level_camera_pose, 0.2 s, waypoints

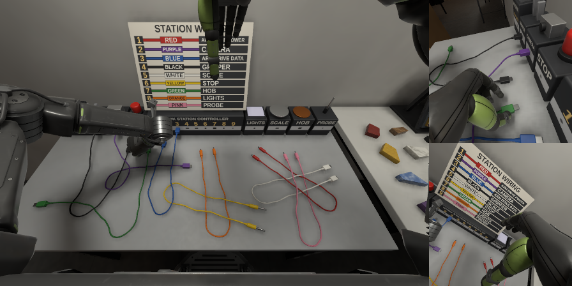R 0 148 327, 0 100 0, 0 0 100, 96, tips 15 -12 123, 21 106 124, 4 106 125, -13 107 122, -28 104 102. L -281 544 421, -8 90 42, 97 -2 23, 16, tips 15 -25 124, 15 -68 126, 7 -44 74, -10 -40 66, -22 -39 59. Base. Head 0 51. Camera 1413, 0 78 62, 100 0 0
R500537332500600500500500600096t500500500i500500500m500500500r500500500l500500500 L430636355492590542597498523016t500500500i500500500m500500500r500500500l500500500 B500500500 E500500

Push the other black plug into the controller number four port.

L428635355492590542598498522016t500501500i499500500r500500499
